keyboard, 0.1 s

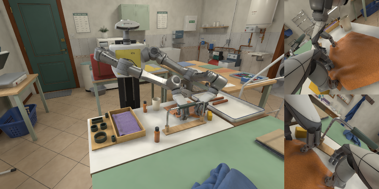R 247 522 807, 0 100 0, 30 0 -95, 45, tips 13 17 134, 25 78 135, 6 78 135, -12 78 131. L 383 521 847, 0 100 0, 90 0 44, 39, tips 14 -23 134, 25 -78 135, 7 -78 135, -11 -78 131. Base. Camera 1344, -1 41 91, 100 3 0

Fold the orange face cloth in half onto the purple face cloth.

R> r2 x3 thumb 1 1 0 L> x1
